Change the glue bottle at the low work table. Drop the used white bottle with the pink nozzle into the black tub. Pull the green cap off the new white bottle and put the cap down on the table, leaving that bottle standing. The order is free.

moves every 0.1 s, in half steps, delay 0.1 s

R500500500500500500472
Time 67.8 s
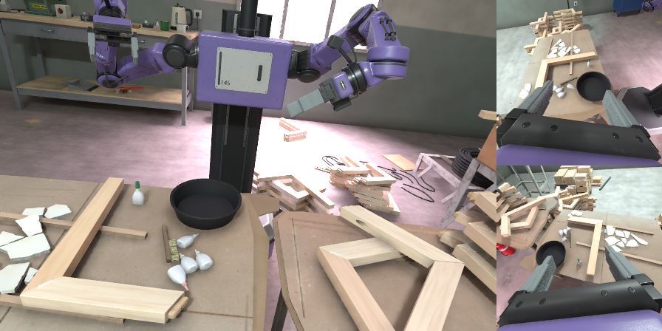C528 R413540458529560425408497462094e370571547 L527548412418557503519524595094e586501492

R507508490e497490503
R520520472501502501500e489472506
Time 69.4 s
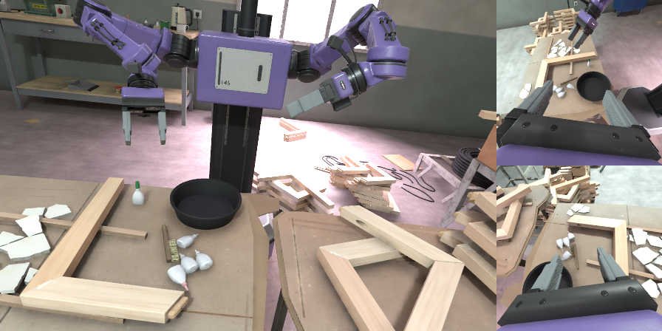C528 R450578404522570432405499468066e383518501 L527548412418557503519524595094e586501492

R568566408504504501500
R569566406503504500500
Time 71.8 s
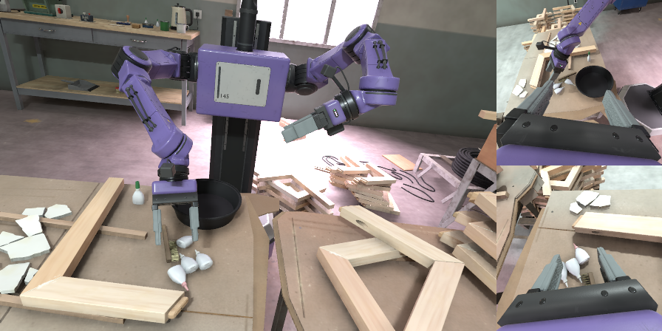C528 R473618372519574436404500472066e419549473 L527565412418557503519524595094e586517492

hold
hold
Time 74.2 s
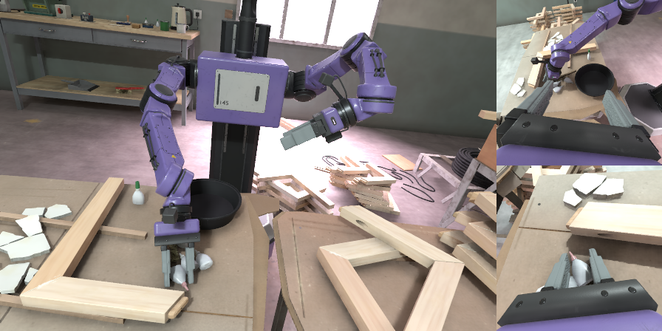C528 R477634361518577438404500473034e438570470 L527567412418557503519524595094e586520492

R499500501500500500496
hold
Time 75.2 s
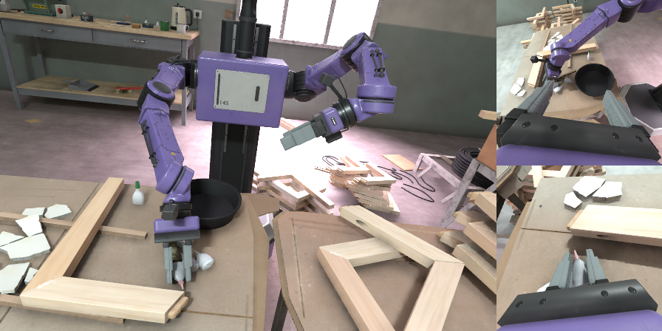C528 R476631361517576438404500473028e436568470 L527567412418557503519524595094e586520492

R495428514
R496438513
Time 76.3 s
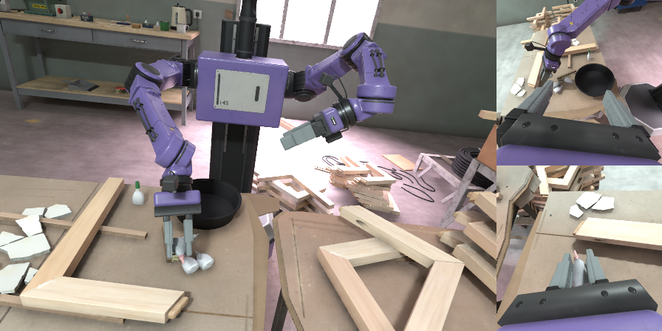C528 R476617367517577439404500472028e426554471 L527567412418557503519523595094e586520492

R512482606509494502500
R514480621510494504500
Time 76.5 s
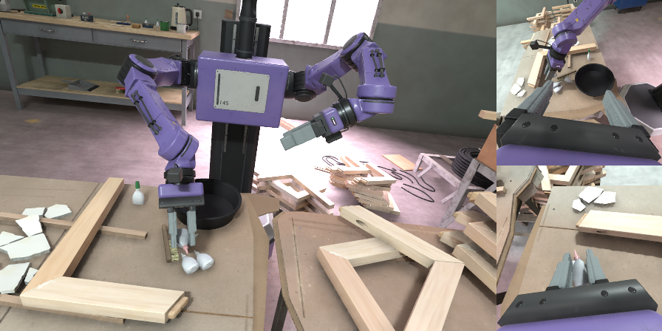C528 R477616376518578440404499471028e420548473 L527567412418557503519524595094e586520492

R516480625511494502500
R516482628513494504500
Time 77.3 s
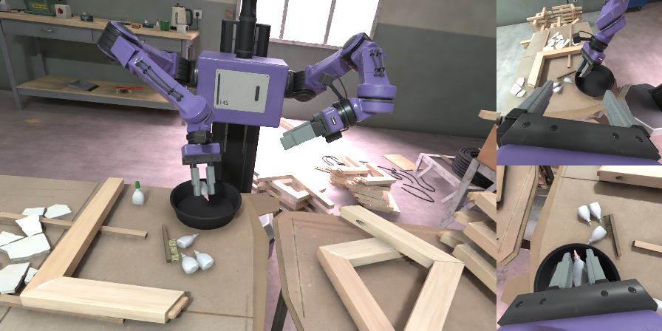C528 R483614419519585451407500464028e406532484 L527567412418557503519524595094e586520492

R505582548
R504576528
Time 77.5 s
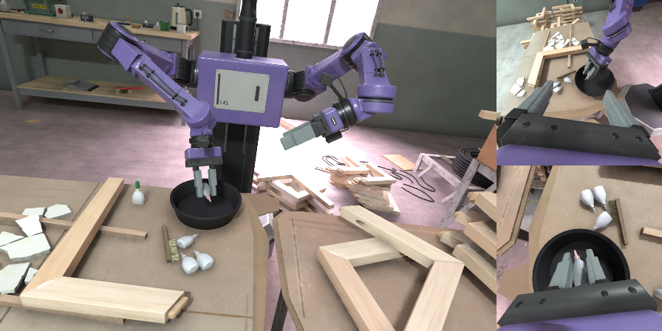C528 R483621423519586452407500464028e406534482 L527567412418557503519524595094e586520492

R502566518
R502546513
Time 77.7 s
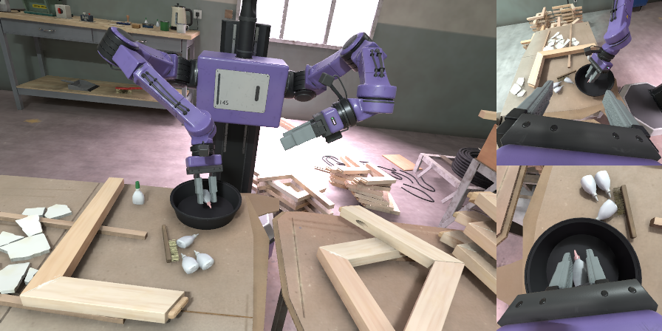C528 R483626425519586452407500464028e407536482 L527567412418557503519524595094e586520492

R502530507
R502516504
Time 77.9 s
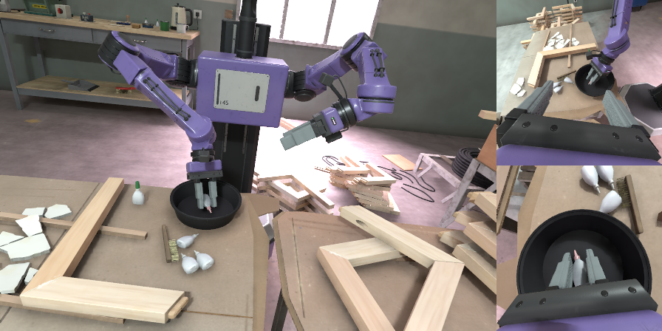C528 R484631426519586452407500463028e408539480 L527567412418557503519524595094e586520492

R500510503500498500528
R499506501
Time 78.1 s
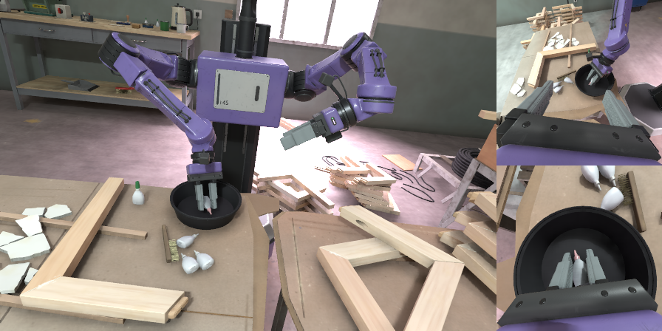C528 R484632426519586452407500463043e408539480 L527567412418557503519524595094e586520492

R499502501500500500500
hold
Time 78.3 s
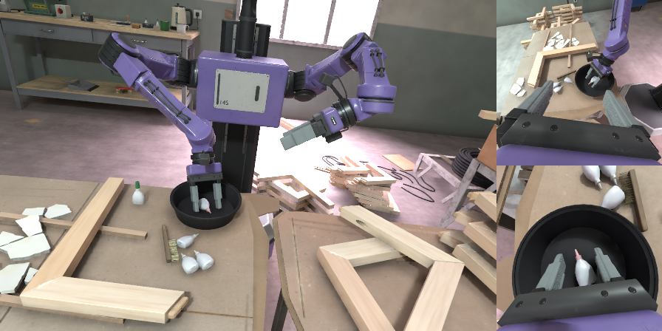C528 R484632426519586452407500463056e408540480 L527567412418557503519524595094e586520492

R500500500
hold
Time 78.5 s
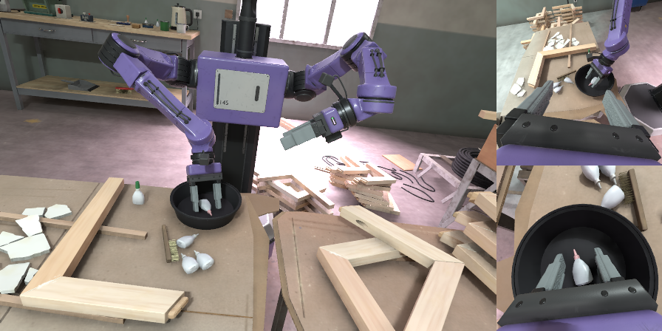C528 R484632426519586452407500463056e408540480 L527567412418557503519524595094e586520492

hold
R500474500500502500500 L482508505501498499460
R499446499497504500500 L458520511503494497460
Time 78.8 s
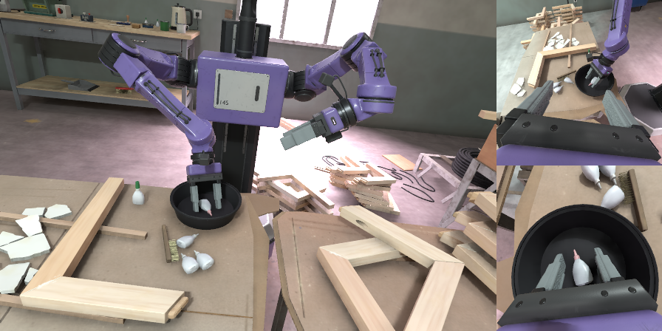C528 R484632426519586452407500463056e408540480 L527567412418557503519524595094e586520492

R493412502496506499500 L430532518505492494460
R489398503494508500500 L416538521505490491500
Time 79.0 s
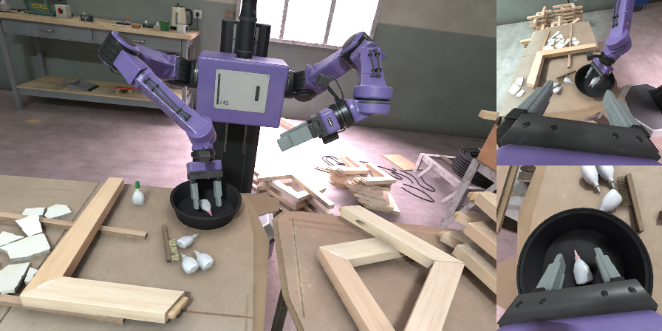C528 R484629426519586452407500464056e407537481 L524569413418557502518523596094e585519492

R489422503 L434530516504492493500e490496499
R493460502 L468516509503494497460e525518496
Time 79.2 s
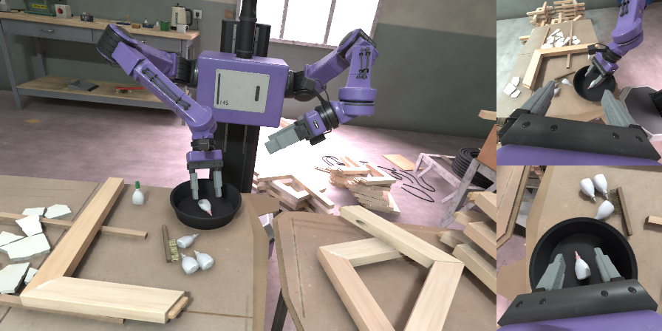C528 R483620426518585450406500466056e405533484 L517572415419559501516520597073e582517492

R500490500500502500500 L494504500500498500475e552538493
Le553546492
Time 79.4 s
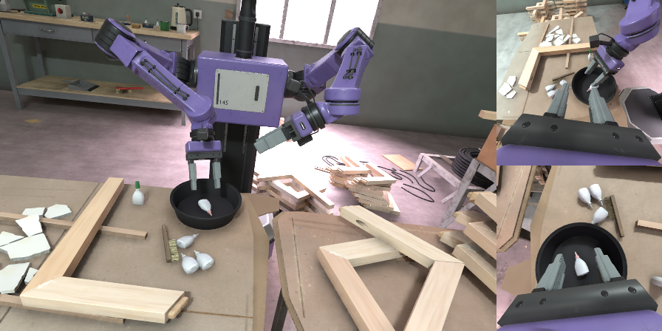C528 R481614427517584449405499467056e404530486 L512574416420561500514519597029e585520492

L501498499500500500500e549550491
Le545552492
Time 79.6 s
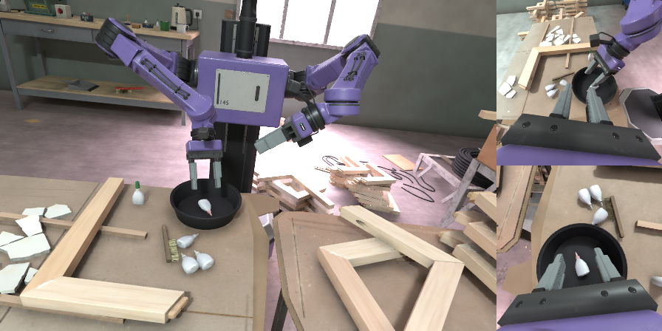C528 R482615427517584449405499468056e404530485 L513574416420560500514519597029e590524491

Le541554491
R496500502500502500496 L497502500e535556491
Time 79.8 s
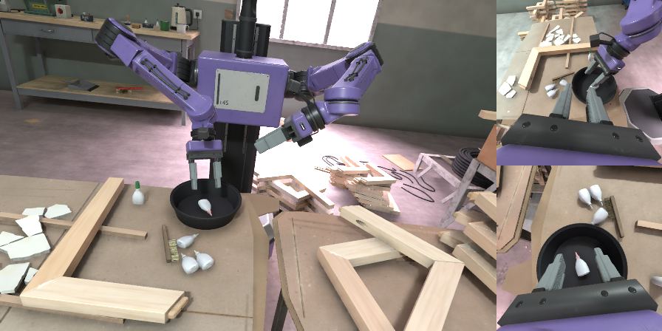C528 R482614427517584449405500468056e404530485 L512574416420561500514519597029e592526490

R462488512496508499500 L468516509503496497500e512534490
R423476525491516498500 L430532518505490494500e482506487
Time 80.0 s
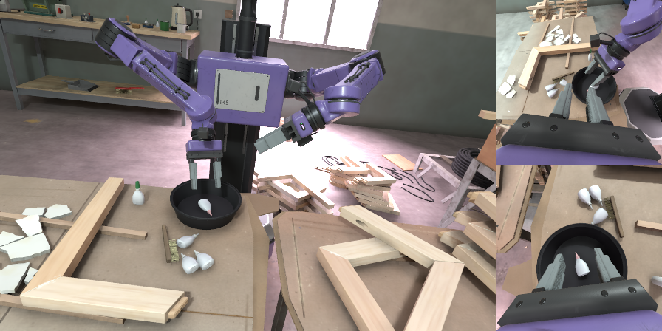C528 R482614427517584449405500468052e404530486 L512574416420561500514519597029e595531490

R388476537489522498500 L398544526507486490500e458486484
R375490543487524496500 L388550528507486490500
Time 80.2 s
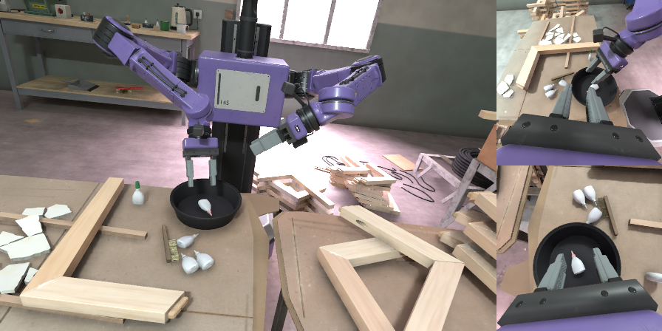C528 R476613428515583446404499472052e399529489 L508577417421562499512517598029e595533488

R373502539486526498500 L389552527507486490500
R374510532486526498500 L394554525508486491500
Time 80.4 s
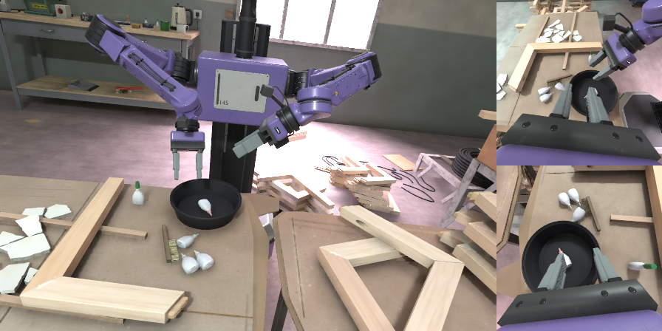C528 R465611432512580442402499479052e390530496 L497581419424564497509515599029e590531487

R378520524480526498500 L391552525509484490500
R382530520474524498500 L391552528508484488500
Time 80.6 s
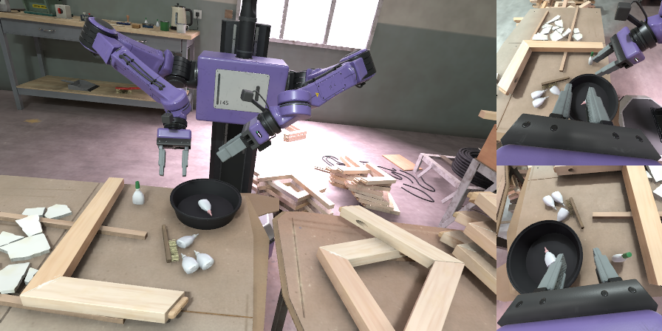C528 R454612435508577437401500487052e382533504 L488586421426567496505512599029e583530485

R406544517466518499500 L389552527508484488500
R433552515462514500500 L392552526507486490500
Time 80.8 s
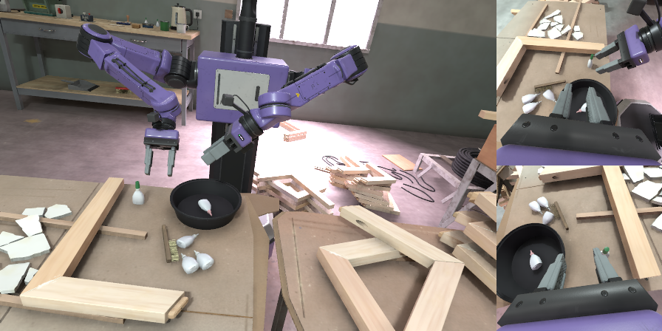C528 R441615437503571430400500496052e371544516 L475591425429570494500508600029e570527483

R458550516465510500500 L394552525507486490500
R474540517470506500500 L394552525507486490500e391508498
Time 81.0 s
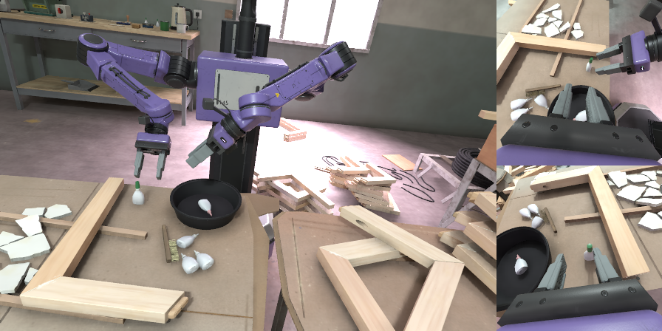C528 R435620439500562422400500499052e369551520 L466596427432573493496506600029e561527482

R484528515479504500500 L396550525507484490500e393514502
R491518510484502499500 L401548523508486491500e398524505
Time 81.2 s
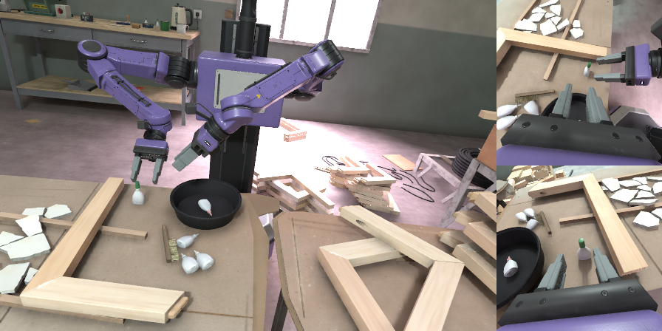C528 R433623440499555417400500501052e368554521 L456601429434575492492504600029e551528482

R494510503 L417540520507488493500e413522510
R497506500494502500500 L437530516504490496500
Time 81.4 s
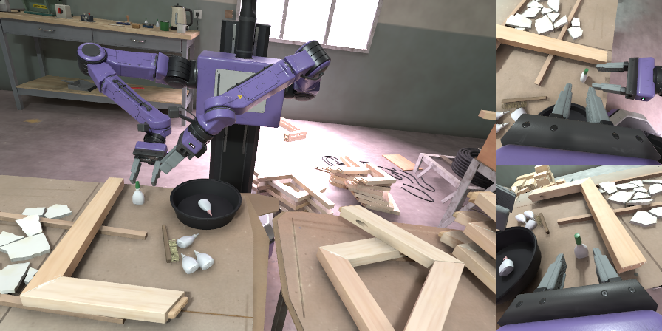C528 R432624441499552415400500502052e368555521 L449604431436577491488502599029e546529482

L458518511501492496500
L473512506
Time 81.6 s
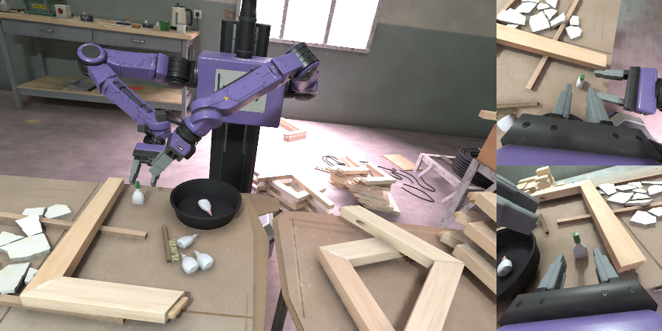C528 R432625441498551414400500502052e368555521 L443607433438578491486500599029e540531483

R500500500 L485508502
hold
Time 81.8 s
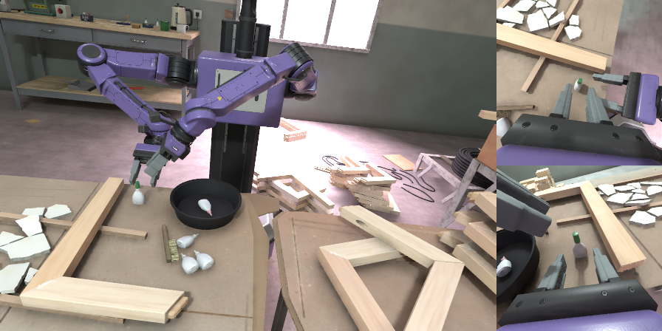C528 R432625441498550413400500503052e368555520 L440608433439579490484500599029e536532484

L496502502
hold
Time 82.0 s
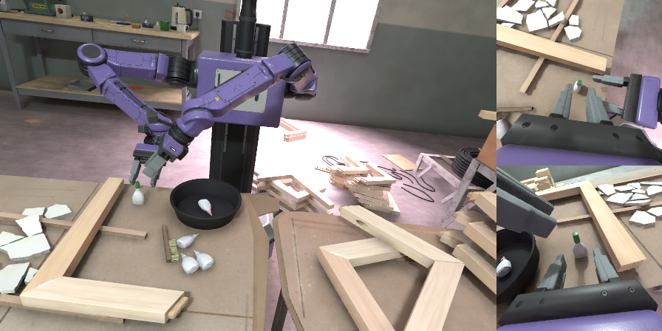C528 R432625441498550413400500503052e368555520 L439609433439579490483500599029e535533484

hold
hold
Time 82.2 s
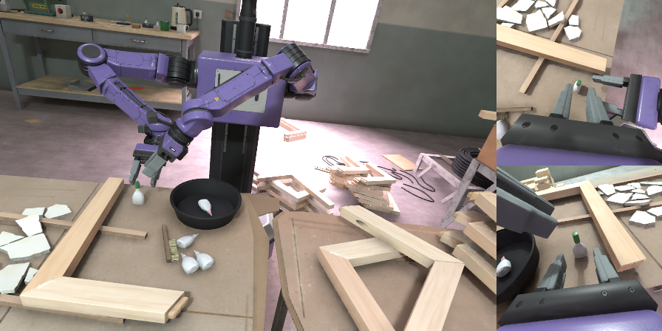C528 R432625441498550413400500503052e368555520 L439609434439579490483500599029e535533484

R501512482
R501520466
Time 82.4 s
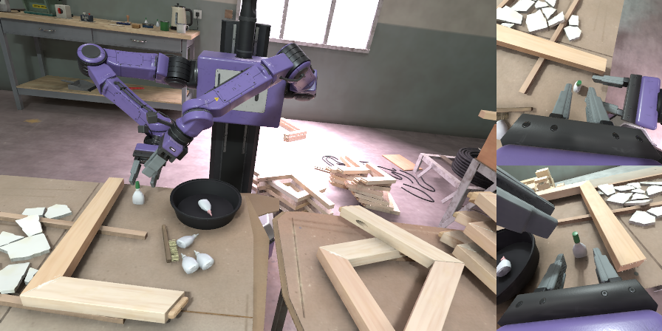C528 R432626440498550413400500503052e369555519 L439609434439579489483500599029e535533484

R500520467 Le503506494
R502510483 Le511510491
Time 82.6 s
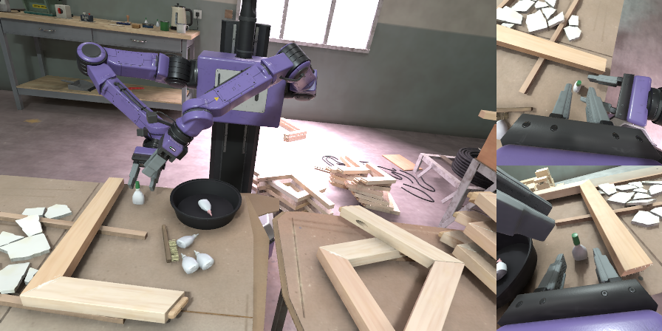C528 R432628437498550413400500503052e370553516 L439609434439579489483500599029e535532484

R500504494 L500502500
R499508486 L490512499e500522492
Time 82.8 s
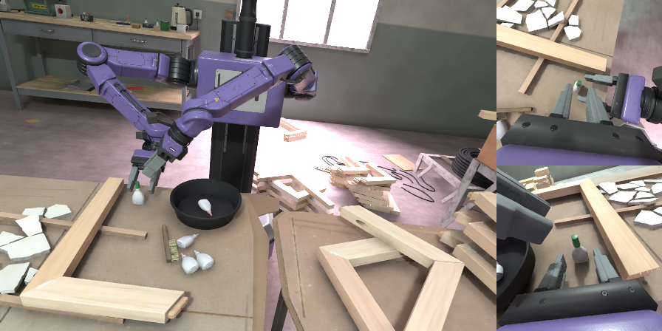C528 R432628436498550413400500503052e371553513 L439609434439579490483500599029e536534483

R500516470 L480526498
R501522463 L471536496
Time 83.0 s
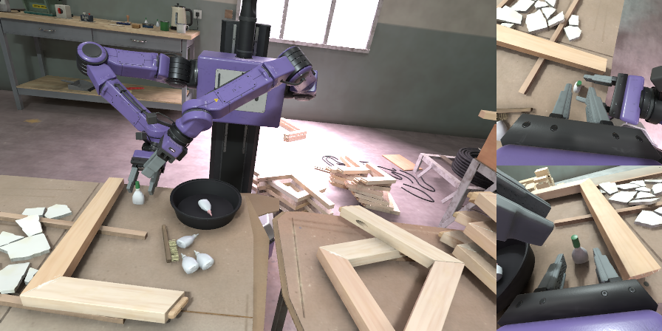C528 R432629435498550413400500503052e371553513 L438610434439579490483500599029e536535483

R501520466 L471536496
R500512479 L480524498e481530497
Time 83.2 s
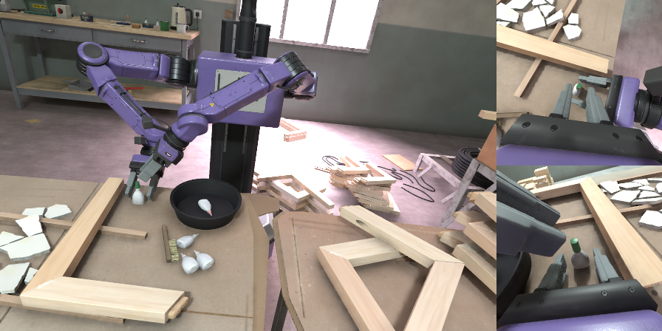C528 R432632430498550413400500503052e374552507 L434615433439579490484500599029e532540482

Le498522493
R499500499500500500495 L497502500
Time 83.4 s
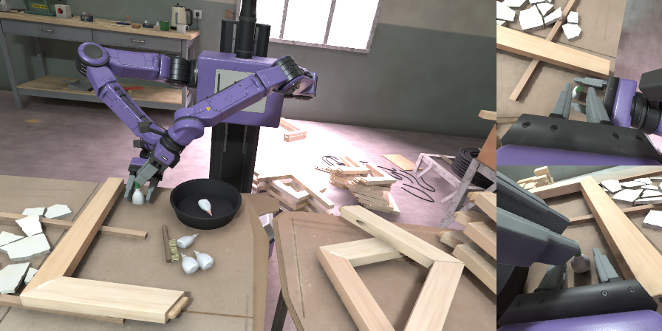C528 R432632429498550413400500502052e375552506 L433616433439579490484500599029e531541482

L494508497e503520494
L487516499
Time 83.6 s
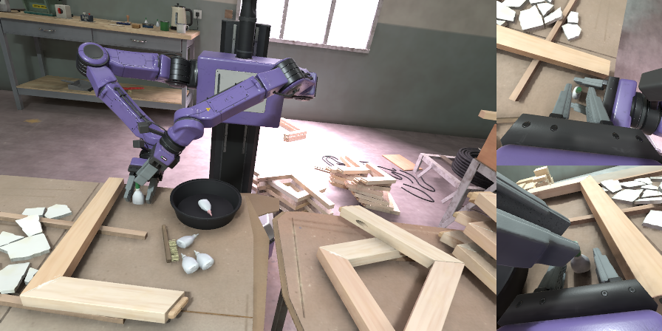C528 R432632429498550413400500502052e375552506 L433616433439579490484500599029e532543482

L483522498
L484520499
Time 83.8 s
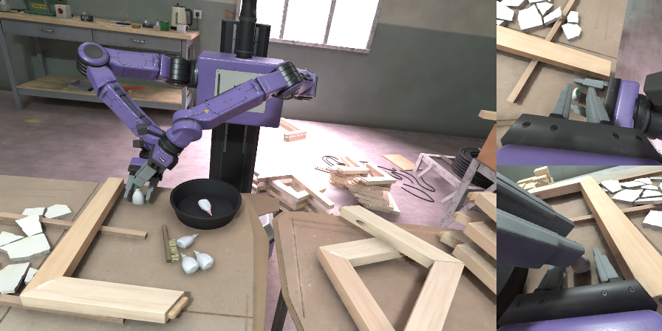C528 R432632429498550413400500502052e375552506 L432618433439579490484500599029e532545481

L491512498
R501500501500500500495 L496506499
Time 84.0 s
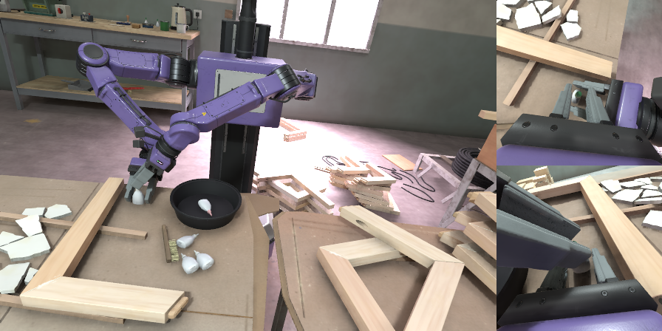C528 R432632429498550413400500502047e375552506 L430620432439579490484500599029e530547481

hold
R501500501500500500495 L500500500500500500495
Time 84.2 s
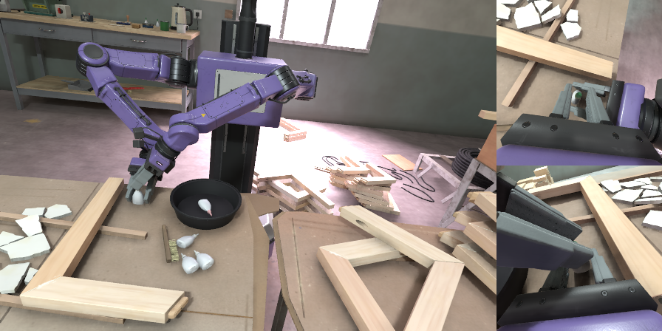C528 R432632429498550413400500502042e375552506 L430620432439579490484500599029e529548482

R500500500
R500500500500500500495 L500500500500500500495
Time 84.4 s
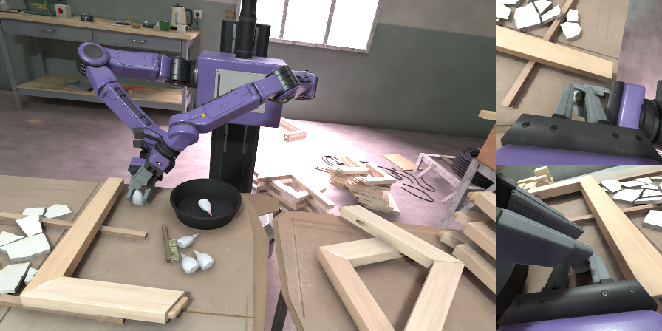C528 R432632429498550413400500502037e375552506 L430620432439579490484500599024e529548482

hold
R500500500500500500495 L500500500500500500495
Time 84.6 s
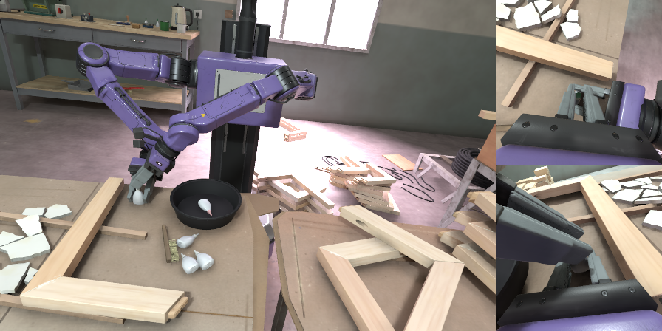C528 R432632429498550413400500502033e375552506 L430620432439579490484500599019e529548482

hold
R500500500500500500495 L500498500500500500496
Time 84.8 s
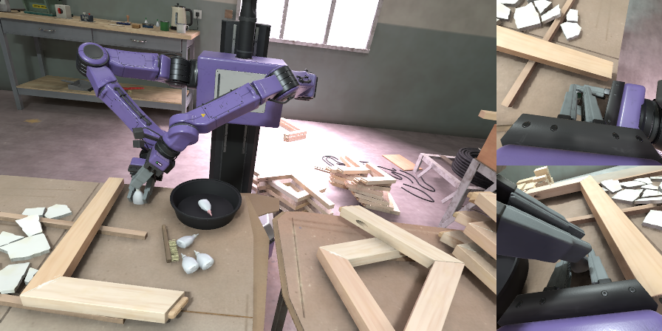C528 R432632429498550413400500502033e375552506 L430620432439579490484500599014e529548482

hold
L500498500500500500497
